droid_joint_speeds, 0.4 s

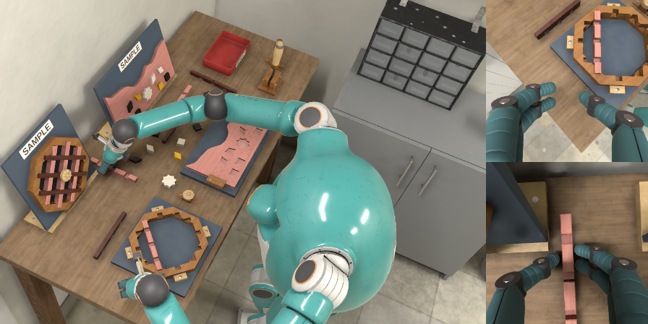R joints 70 38 -47 71 49 -87 148, 637 -219 21, 31 -13 -94, -34 -94 1, 20, tips 0 -19 145, 12 18 146, -12 18 146. L joints 47 65 -22 116 -93 82 -105, 454 204 122, 22 -44 -87, -91 -42 -1, 30, tips 0 25 146, 12 -23 146, -12 -23 146. Torso joints 476. Base. Camera 311 788 1462, -6 -60 -80, -99 -7 12

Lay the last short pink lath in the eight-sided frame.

[0.00, 0.00, 0.00, 0.00, 0.00, 0.00, 0.00, 1.00, 0.000, 0.014, -0.001, 0.000, -0.012, -0.001, 0.000, -0.011, -0.001, 0.00, 0.00, 0.00, 0.00, 0.00, 0.00, 0.00, 0.76, 0.000, 0.000, 0.000, 0.000, 0.000, 0.000, 0.000, 0.000, 0.000, 0.000, 0.000, 0.000, 0.000]
